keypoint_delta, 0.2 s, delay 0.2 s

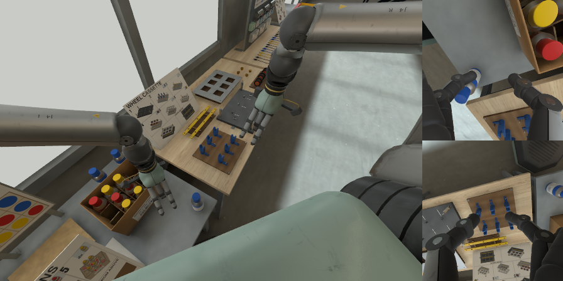R 186 428 404, 0 100 0, -65 0 -76, 37, tips 0 -28 145, 23 102 129, 0 26 147, -23 100 132. L -198 601 232, 4 99 -10, -50 10 86, 46, tips 0 32 145, 23 -101 131, 0 -32 147, -23 -102 129. Base. Camera 802, 0 79 61, 100 0 0

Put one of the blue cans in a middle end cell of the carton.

R500500500497500497503500504t500500500i500500500m500500500r500503497 L566501493530500515444500489t500500500i500498498m500500500r500500500 B500500500
